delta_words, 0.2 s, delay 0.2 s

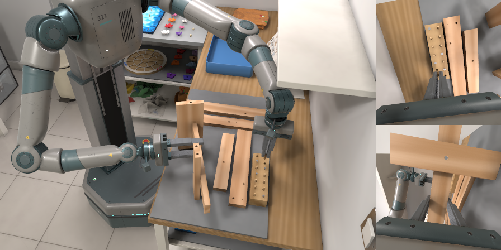R 35 887 773, 99 0 10, 0 100 0, 50. L 278 912 762, 0 100 3, -98 -1 22, 6. Base. Camera 1818, -1 71 71, 100 1 0

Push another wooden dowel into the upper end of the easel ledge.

R right 0 tipaway 0 close 10 L left 69 up 70 away 12 tipaway 17 cw 6 tipleft 2 close 6 B500500500
